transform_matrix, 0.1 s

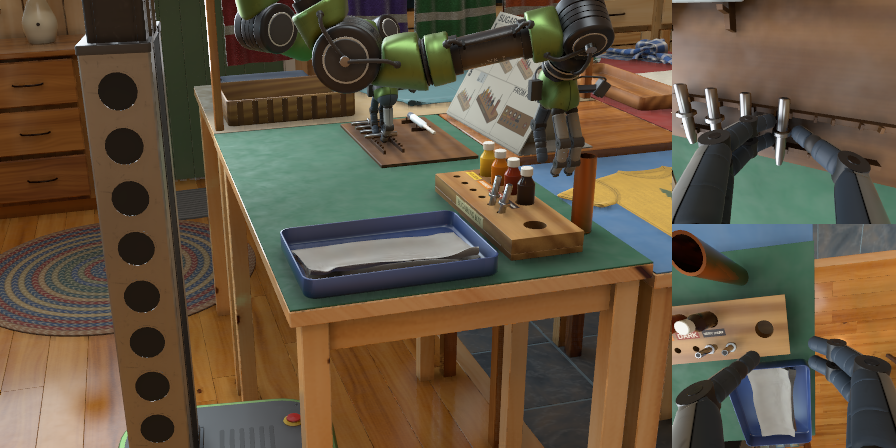R 570 -265 967, 0 0 -100, 11 -99 0, 53, tips 0 -35 145, 12 34 147, -12 34 146. L 416 452 830, -3 22 -98, 11 -97 -22, 17, tips 0 17 145, 12 -17 146, -12 -17 146. Base. Camera 74 -1561 1389, 10 93 -36, 99 -12 -3
right matrix: 0.994 0.108 -0.002 0.570 0.108 -0.994 -0.002 -0.265 -0.002 0.002 -1.000 0.967; gripper: 0.053; thumb: 0.000 -0.035 0.145; index: 0.012 0.034 0.147; middle: -0.012 0.034 0.146
left matrix: 0.994 0.106 -0.026 0.416 0.109 -0.970 0.216 0.452 -0.002 -0.218 -0.976 0.830; gripper: 0.017; thumb: 0.000 0.017 0.145; index: 0.012 -0.017 0.146; middle: -0.012 -0.017 0.146
base: 0.000 0.000 0.000

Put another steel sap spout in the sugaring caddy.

right index: 0.012 0.035 0.147; middle: -0.012 0.035 0.146
left matrix: 0.994 0.106 -0.026 0.416 0.109 -0.970 0.216 0.452 -0.003 -0.217 -0.976 0.830; gripper: 0.011; thumb: 0.000 0.013 0.145; index: 0.012 -0.018 0.146; middle: -0.012 -0.013 0.146
